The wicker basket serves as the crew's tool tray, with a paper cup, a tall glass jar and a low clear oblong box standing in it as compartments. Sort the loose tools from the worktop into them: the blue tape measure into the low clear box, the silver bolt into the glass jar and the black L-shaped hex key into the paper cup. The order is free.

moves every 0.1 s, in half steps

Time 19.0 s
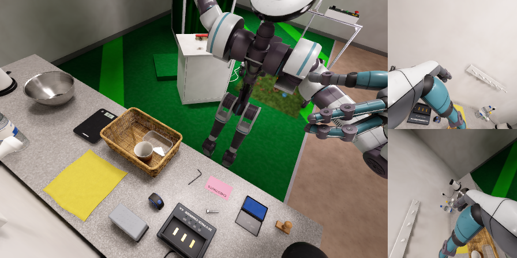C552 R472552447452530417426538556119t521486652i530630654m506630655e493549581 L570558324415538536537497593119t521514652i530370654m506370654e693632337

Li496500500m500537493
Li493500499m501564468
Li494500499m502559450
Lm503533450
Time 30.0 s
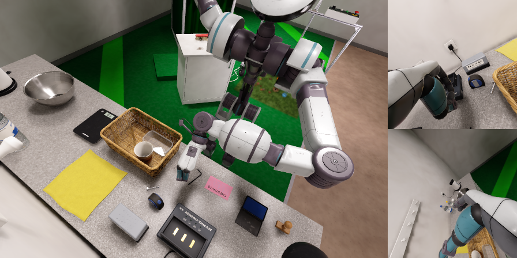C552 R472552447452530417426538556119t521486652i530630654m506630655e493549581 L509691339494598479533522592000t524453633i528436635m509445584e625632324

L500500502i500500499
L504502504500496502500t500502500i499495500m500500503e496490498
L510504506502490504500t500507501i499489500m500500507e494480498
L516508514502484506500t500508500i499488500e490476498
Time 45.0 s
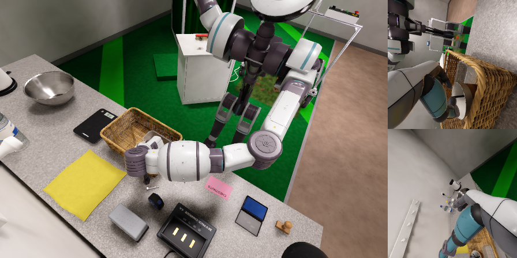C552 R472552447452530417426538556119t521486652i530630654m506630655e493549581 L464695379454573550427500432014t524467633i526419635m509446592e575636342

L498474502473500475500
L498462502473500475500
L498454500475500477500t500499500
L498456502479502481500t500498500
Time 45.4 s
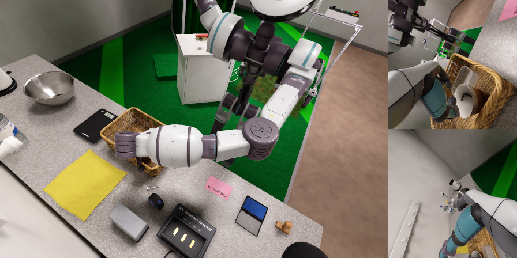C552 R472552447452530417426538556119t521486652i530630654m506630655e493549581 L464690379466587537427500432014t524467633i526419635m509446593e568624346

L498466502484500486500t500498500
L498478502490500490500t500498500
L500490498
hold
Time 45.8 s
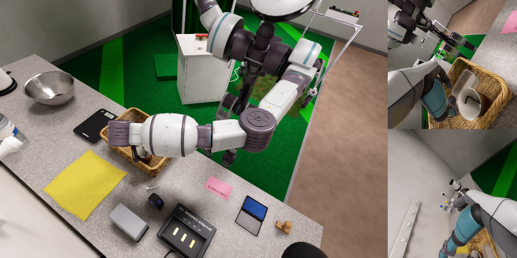C552 R472552447452530417426538556119t521486652i530630654m506630655e493549581 L464684379474593528426500432012t524465633i526419635m509446593e564618348

L500500500
hold
hold
hold
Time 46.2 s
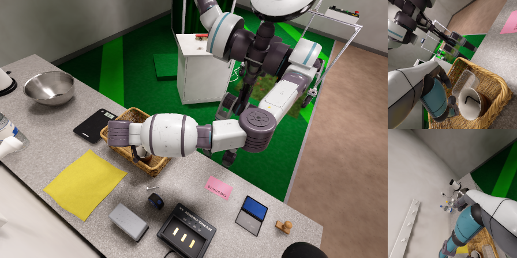C552 R472552447452530417426538556119t521486652i530630654m506630655e493549581 L464684379474593528426500432012t524465633i526419635m509446593e564618348

Lt500501502i500499503
Lt501508510i499489512m499498513
Lt501522518i500471519m498487538
Lt501536517i502460514m497452555
Lt498536509i505468505m498429544
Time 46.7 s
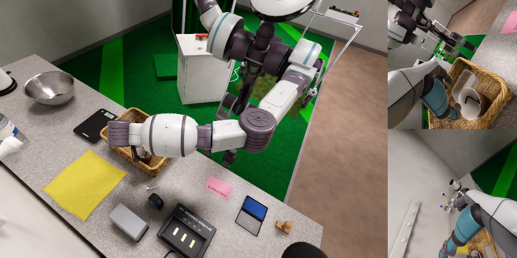C552 R472552447452530417426538556119t521486652i530630654m506630655e493549581 L464684379474593528426500432058t525487652i525388655m507430635e564618348

Lt498526501i504485500m499440520
Lt497513498i503494499m500472503
Lm500490499
hold
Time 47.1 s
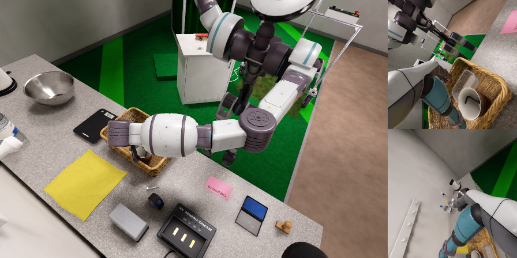C552 R472552447452530417426538556119t521486652i530630654m506630655e493549581 L464684379474593528426500432119t522513652i530371654m506372655e564618348

L500498498500498500500t499495501i500505501m500503500
L502492498500494500500t500491501i500508500m500509500
L504486492500488500500t500489501i500509500m500511500
L508478484500482500500t500489500i500507499m500511500
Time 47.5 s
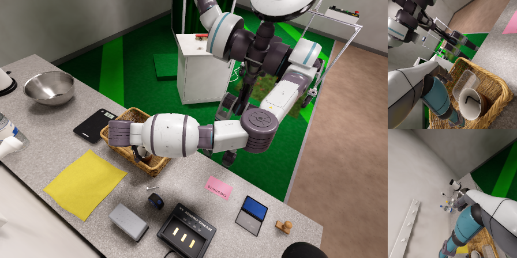C552 R471552447453530417426538556119t521486652i530630654m506630655e493549581 L464682378473593527429500429104t522504653i530381655m506379654e566617347

L511476474502476500500t499495500i500502499m500505500
L513474468502472500500t500496500i500503500m500505500
L515476460502468498500t500497500m500501500
L515478456502466500500t500493501i500504501m500502500
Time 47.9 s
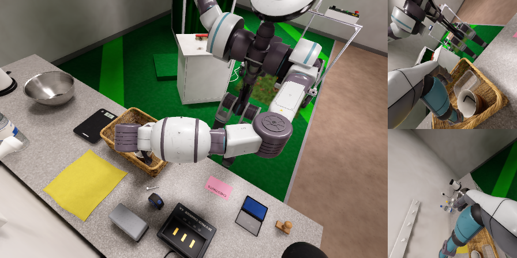C552 R472552447453530417426538556119t521486652i530630654m506630655e493549581 L466678373470593522442501418092t522498653i530385655m506386654e574614341

L517484454502466500500t500499500i500499500
L517486454502466500500t500502500i500500499e553486470
L517488454502466500500i500500499e553486474
L517492452502466500500e553492476
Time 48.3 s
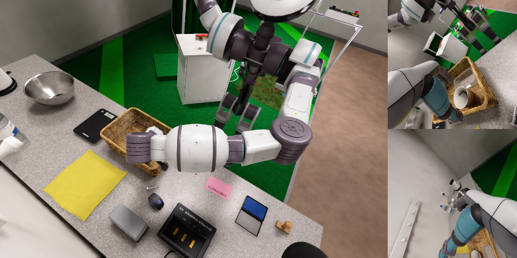C552 R472552447453530417426538556119t521486652i530630654m506630655e493549581 L469674362466593515465502406089t521496654i530386654m506386654e586612335

L517496454502468500500e551496477
L517500454502468500500e551498479
L517500454502468500500e551498481
L517498450502466500500e552494483
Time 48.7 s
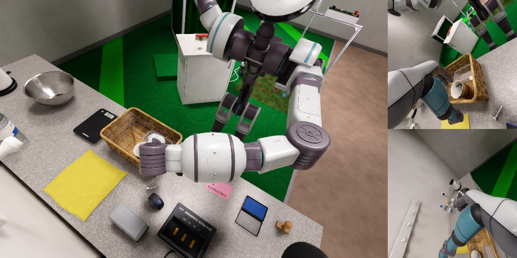C552 R472552447453530417426538556119t521486652i530630654m506630655e493549582 L473674352464593507489503401090t521497654i530387654m506386654e596611330

L517506452502466500500e550498483
L517510454502466502500e550498485
L515512454502466502500e548498487
L515514456502468500500e544498489
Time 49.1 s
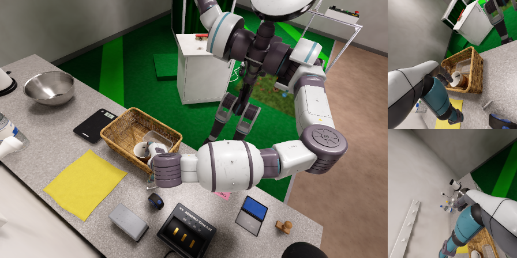C552 R472552447453530417426538556119t521486652i530630654m506630655e493549582 L476675340463593498517505402090t521497654i530387654m506386654e606610327

L515520458502468500500
L513520460500468500500
L513524462500468500500
L511528466502468500500
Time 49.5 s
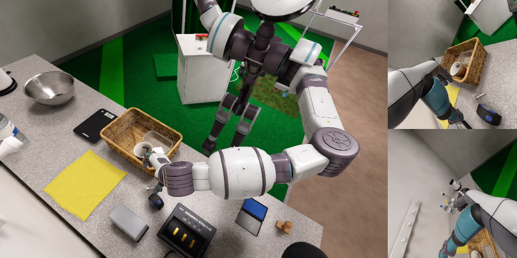C552 R472552447453530417426538556119t521486652i530630654m506630655e493549581 L479680331465593490540505409090t521497654i530387654m506386654e614610325

L511534468502466500500
L509538470500466500500
L509544474500468500500
L507548478500470500500
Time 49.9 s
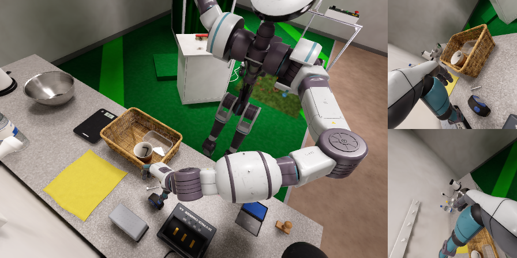C552 R472552447452530417426538556119t521486652i530630654m506630655e493549581 L481688324469594483561506421090t521497654i530387654m506387654e619609324

L506552484500472500500
L504556488500478502500
L502550492500486502500
L502540496500494500500
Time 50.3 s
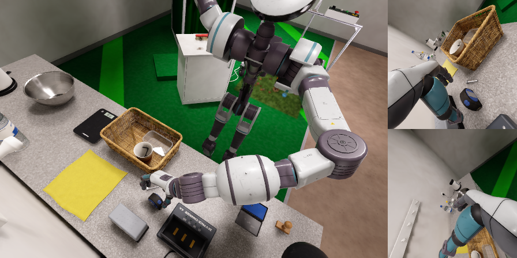C552 R472552447452530417426538556119t521486652i530630654m506630655e493549581 L482699321472594479573506432090t521497654i530387654m506387654e619611324

L500522498
hold
hold
hold
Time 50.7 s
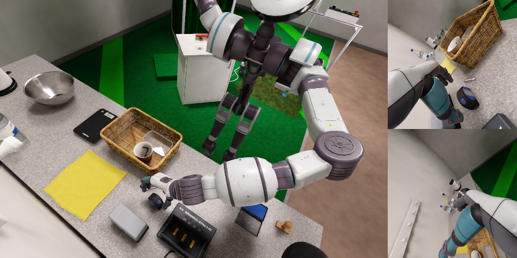C552 R472552447452530417426538556119t521486652i530630654m506630655e493549581 L482702321472594479574506433090t521497654i530387654m506387654e619612324

hold
L500504502
L498506502
L498512504
